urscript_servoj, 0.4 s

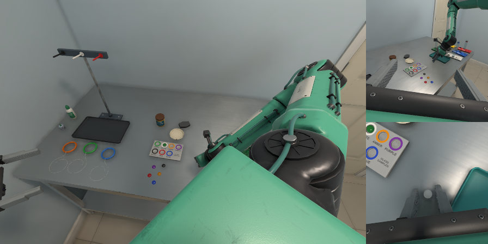R joints 63 83 -123 133 2 -57 -75, 340 -409 831, 48 -14 -86, -26 -97 1, 31. L joints 30 21 -16 100 -71 87 -64, 531 75 1113, -23 -96 -15, -96 25 -10, 110. Torso joints 722. Camera 111 -58 1513, 49 -49 -73, -71 -71 0
servoj([1.1009, 1.4541, -2.1480, 2.3288, 0.0264, -0.9946, -1.3041]) # right
rq_move(182) # right
servoj([0.5153, 0.3648, -0.2804, 1.7498, -1.2366, 1.5247, -1.1100]) # left
rq_move(0) # left
set_torso([0.722])

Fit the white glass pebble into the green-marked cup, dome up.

servoj([1.0933, 1.4415, -2.1483, 2.3169, 0.0216, -0.9942, -1.2936]) # right
servoj([0.5148, 0.3652, -0.2801, 1.7507, -1.2366, 1.5244, -1.1097]) # left
